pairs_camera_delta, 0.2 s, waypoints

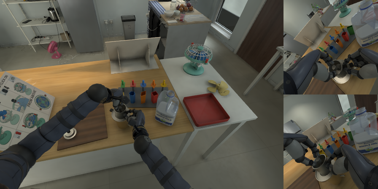R -76 100 728, -72 -13 68, 61 -59 53, 1, tips 16 35 124, 16 58 126, 7 45 63, -10 43 56, -22 42 51. L -118 58 715, 0 68 73, -27 71 -65, 23, tips 15 -28 125, 23 -65 125, 6 -66 125, -10 -40 66, -22 -39 60. Base. Head 10 48. Camera 1622, 0 -67 -74

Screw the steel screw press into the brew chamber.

R: position x=+0 y=+0 z=+0 rotation rx=-0.1 ry=+0.1 rz=+0.1 grip=-1 thumb thumb_x=+5 thumb_y=+25 thumb_z=-10 index index_x=+5 index_y=-26 index_z=-12 middle middle_x=+0 middle_y=+0 middle_z=+0 ring ring_x=+0 ring_y=+0 ring_z=+0 little little_x=+0 little_y=+0 little_z=+0 | L: position x=+0 y=-1 z=+1 rotation rx=+0.5 ry=-18.8 rz=-20.1 grip=-1 thumb thumb_x=+0 thumb_y=+0 thumb_z=+0 index index_x=+0 index_y=+0 index_z=+0 middle middle_x=+0 middle_y=+0 middle_z=+0 ring ring_x=+0 ring_y=+0 ring_z=+0 little little_x=+0 little_y=+0 little_z=+0 | base forward=+0 left=+0 turn_left=+0.0 | head pan=-0.1 tilt=+0.1
